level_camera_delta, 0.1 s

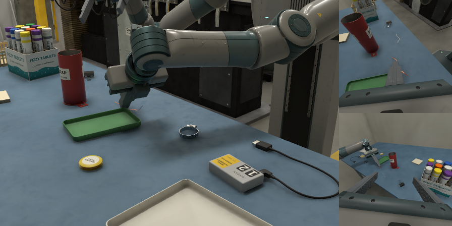R -222 200 1271, -15 47 -87, -92 25 29, 128. L -120 366 917, -30 70 65, 90 0 43, 0. Camera 383, -1 40 92, 100 2 0

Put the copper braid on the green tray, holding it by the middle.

R500500500500500500500 L499480497500497500500
